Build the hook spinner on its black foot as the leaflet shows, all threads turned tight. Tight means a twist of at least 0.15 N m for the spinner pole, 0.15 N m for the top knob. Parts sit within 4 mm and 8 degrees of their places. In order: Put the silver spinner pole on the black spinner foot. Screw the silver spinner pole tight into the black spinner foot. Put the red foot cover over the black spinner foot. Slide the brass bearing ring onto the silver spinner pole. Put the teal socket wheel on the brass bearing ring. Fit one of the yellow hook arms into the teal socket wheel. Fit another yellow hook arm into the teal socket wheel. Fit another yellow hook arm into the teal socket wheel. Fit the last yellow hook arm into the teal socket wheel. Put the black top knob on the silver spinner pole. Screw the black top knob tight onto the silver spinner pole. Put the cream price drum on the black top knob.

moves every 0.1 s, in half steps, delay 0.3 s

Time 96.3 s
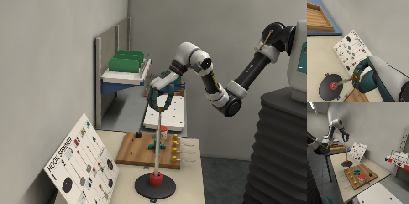C521 R517607520500600500408500462021t515528624i524563625m506565625r490543556l478542550e589613559

R503502501
R503504498
R503506498
R503506498t501516496m500490496
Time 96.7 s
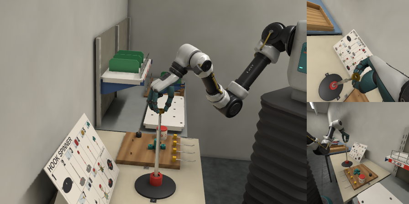C521 R517608520499600501408500462021t515528624i524563625m506565625r490543556l478542550e590614559

R503508501
R503508501
R503508501
R504508499
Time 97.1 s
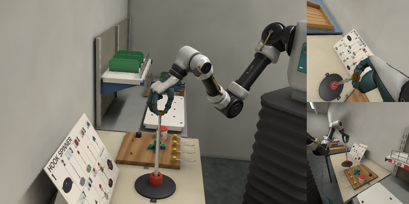C521 R517610520499600501408500462021t515528624i524563625m506565625r490543556l478542550e591614560

R504508499
R503506498
R503508498
R504508499
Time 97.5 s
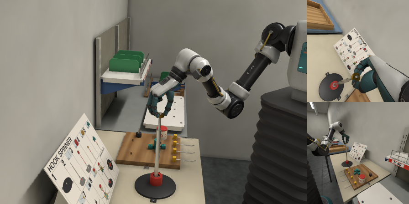C521 R517613520499600501408500462021t515528624i524562625m506565625r490543556l478542550e592615561

R504508499
R503508501
R504508499
R504508499
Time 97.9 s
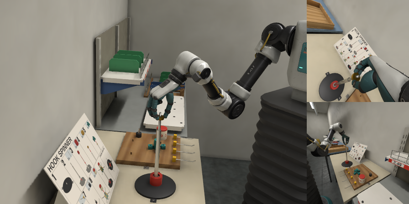C521 R517615520499600501408500462021t515528624i524562625m506565625r490543556l478542550e593616561

R503508498
R504508499
R504508499
R503508501
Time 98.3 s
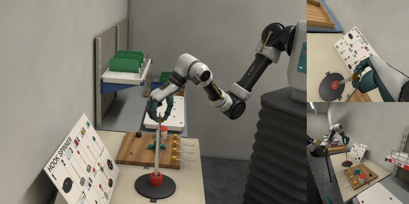C521 R517617520499600501408500462021t515528624i524562625m506565625r490543556l478542550e595617562

R504492499
hold
hold
hold
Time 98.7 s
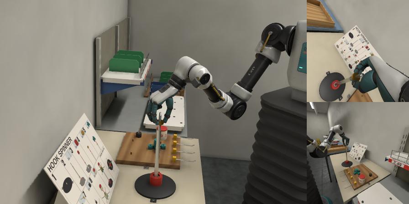C521 R517620520499600501408500462021t515528624i524562625m506565625r490543556l478542550e596617563

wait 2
R503498498
R503500498502500499500
R504504499
R504506499
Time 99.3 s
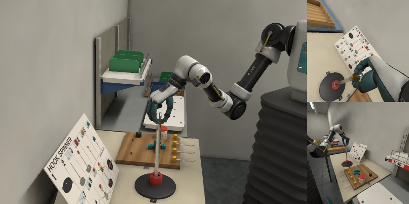C521 R517619520499600501408500462021t515528624i524562625m506565625r490543556l478542550e595617562

R504508499
R504508499
R504508499
R504508499
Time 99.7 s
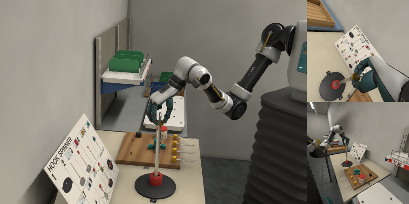C521 R517620520500600501408500462021t515528624i524562625m506565625r490543556l478542550e596617562

R504508499
R504508499
R504508499
R504508499
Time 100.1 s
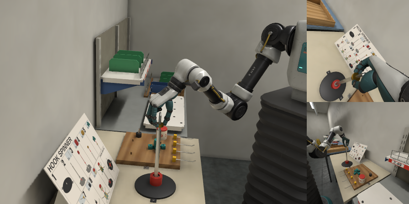C521 R518623520500600501408500462021t515528624i524562625m506565625r490543556l478542550e597618563

R504508499
R504508499
R504506499
R504502499
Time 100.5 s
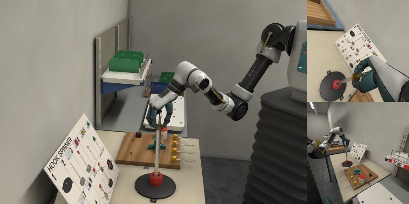C521 R517625520500600501408500462021t515528624i524562625m506565625r490543556l478542550e598618563

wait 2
Rt500509498i499496499m500494498
R504496502t500501500i500499500m500499500
R497488517502502499500t500498500i500502500m500502500
R488484540502504499500t500496500i500504500m500504500
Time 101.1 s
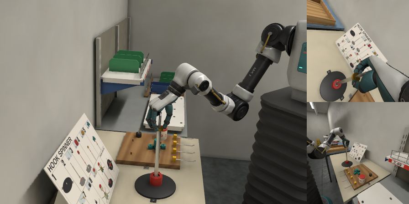C521 R518626520500600501408500462021t515528624i524562625m506565625r490543556l478542550e599619564

R480506567501512502500t500491499i500509499m500509499r500499502l500499501
R482538587501518502500t500493500i499509499m500507500r500498504l500499503
R488558596501518502500i500507500r500499503l501498506
R496562597501518502500i500502500r500499506l500499504
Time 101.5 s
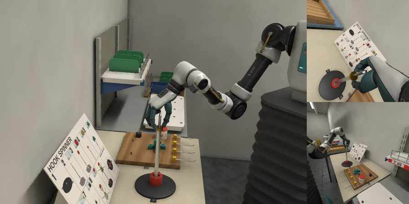C521 R516625524500600502407501463026t515526624i524567626m506567625r490543556l478542550e596618568

R505564596501516502500r500499505
R510564595501516502500r500500504l500500502
R511564594500514500500r500500502
R514566595500512500500r500500502
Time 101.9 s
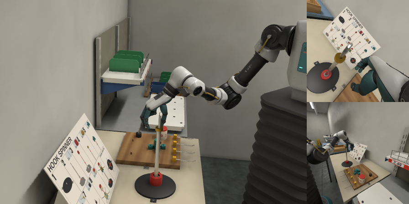C521 R513636544500600503403501475040t515519624i524575625m507574625r490541560l478540555e598615593

R515566596500512500500l501500502
R517566595498512501500
R516560591497512499500r500500501
R516558584497510499500l500499501
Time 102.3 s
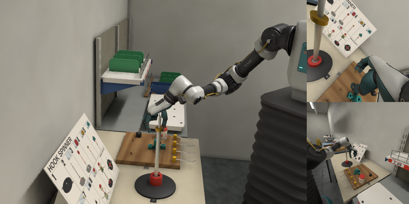C521 R515651564500600503401500485040t515519624i524574625m507574625r490541565l478540557e603605617

R512550560497506499500
R508542533497504499500
R504522512
R501506502
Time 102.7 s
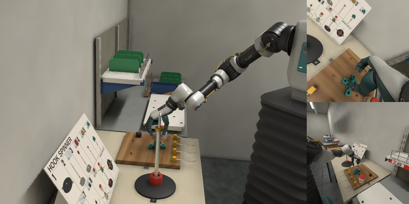C521 R519665584500600501400500494040t515519624i524574625m507574625r490540566l479539559e607594631

hold
hold
hold
hold
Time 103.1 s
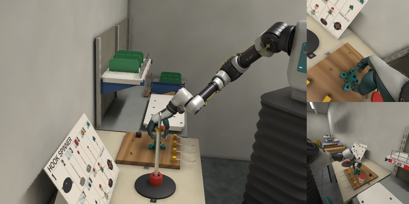C521 R520671589501600499400501496040t515519624i524574625m507574625r490540566l478539559e609595631

R498510497501500502500
R495524496
R497530495
R498526497
R501516497
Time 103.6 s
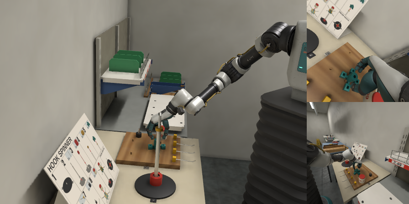C521 R520673589500600500400500496040t515519624i524574625m507574625r490540566l478539559e610596630

hold
R502498499
hold
Rt500505500i500496500m500495500
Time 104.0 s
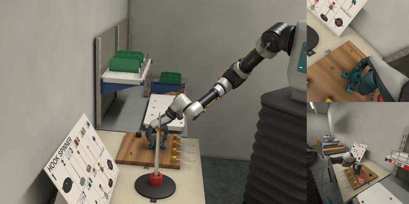C521 R519678589500600500400500495040t515519624i524574625m507574625r490540566l478539559e612602625

hold
R502498499t500505500i500496500m500495500
Rt500505500i500496500m500495500
Rt500504500i500496500m500495500
Rt500504500i500496500m500495500
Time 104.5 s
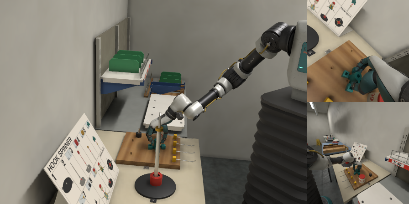C521 R519678589500600500400500496032t515523624i524571625m507570625r490540566l478539559e612602625

Rt500505500i500496500m500495500
Rt499500500i500496500m499500500
Ri500496500
Rt500500499i500496500m500501499
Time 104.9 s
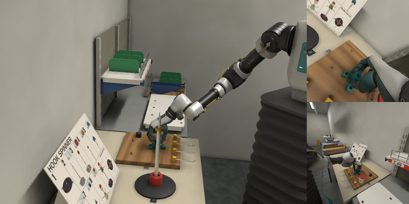C521 R519678589500600500400500496024t515527625i524566625m507565626r490540566l478539559e612602625

Ri500495500
Rt501506499i499499500m500498500
Rt501513497i499497498m500495498r500500497l501501498
Rt501515497i499496498m500494498
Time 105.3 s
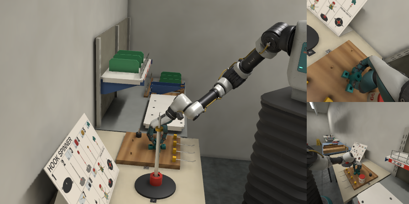C521 R519678589500600500400500496023t515526624i524562625m506565625r490540566l478539559e612602625

R501494497i499494498m500494498r500500497l501501497
R499476496t501515496i499492498m500493498r500500497
R498454489503496501500t501517495i498491497m500491497l500500498
R492432467504484499500r500500497l500500498
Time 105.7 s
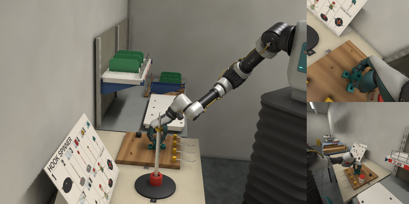C521 R519678589500600500400500496019t515529624i524562625m506565625r490540564l479540558e612602625

R487418443507472500500m499490496r500500497l500500498
R484406428507466500500t502520494i499490497m499489496l500501498
R485402425507464500500t503523492i499489496m499488495r500501497l500501498
R486400423507462500500t503525491i498488496m500487495l500501498
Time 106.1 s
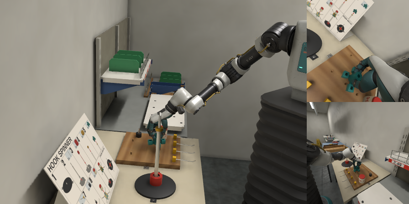C521 R518667585500600502401500488019t515529624i523562625m507564625r490540561l479540555e609597629

R487400424506462501500l500501498
R488400426504464499500r499501498
R489400427503464501500
R492400428501462502500
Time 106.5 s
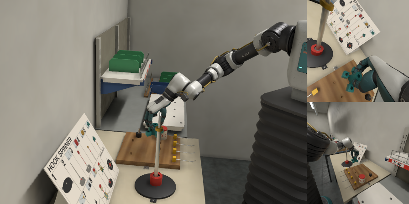C521 R515647569498600507408501462018t515530624i524561625m506564625r491541557l479541552e599589630

R493398427500460500500
R496400427497460499500
R499400425497456499500
R503404423496454498500
